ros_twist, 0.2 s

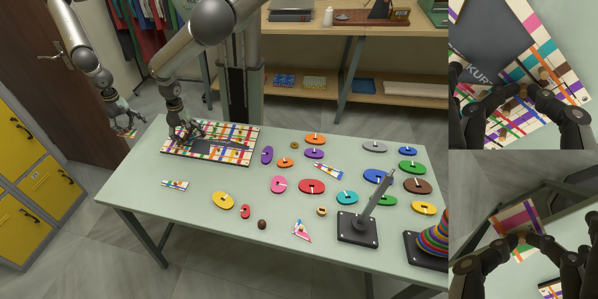R 410 -311 849, 0 0 -100, -96 27 0, 7, tips 0 -15 144, 23 79 145, 0 10 146, -23 78 145. L 361 -59 822, 0 0 -100, 81 -59 0, 6, tips 0 13 145, 23 -78 145, 0 -11 147, -23 -87 141. Base. Camera 926 450 1478, -61 -35 -71, -42 90 -10

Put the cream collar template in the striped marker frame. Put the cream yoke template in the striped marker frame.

right_twist: {linear: {x: 0.000, y: 0.000, z: 0.000}, angular: {x: 0.00, y: 0.00, z: 0.00}}
right_gripper: {position: 0.000}
right_thumb: {thumb_x: 0.000, thumb_y: 0.000, thumb_z: 0.000}
right_index: {index_x: 0.000, index_y: 0.000, index_z: 0.000}
right_middle: {middle_x: 0.000, middle_y: 0.000, middle_z: 0.000}
right_ring: {ring_x: 0.000, ring_y: 0.000, ring_z: 0.000}
left_twist: {linear: {x: 0.001, y: -0.003, z: -0.024}, angular: {x: 0.00, y: 0.00, z: 0.00}}
left_gripper: {position: 0.000}
left_thumb: {thumb_x: 0.000, thumb_y: 0.000, thumb_z: 0.000}
left_index: {index_x: 0.000, index_y: 0.000, index_z: 0.000}
left_middle: {middle_x: 0.000, middle_y: 0.000, middle_z: 0.000}
left_ring: {ring_x: 0.000, ring_y: 0.000, ring_z: 0.000}
cmd_vel: {linear: {x: 0.000, y: 0.000}, angular: {z: 0.00}}
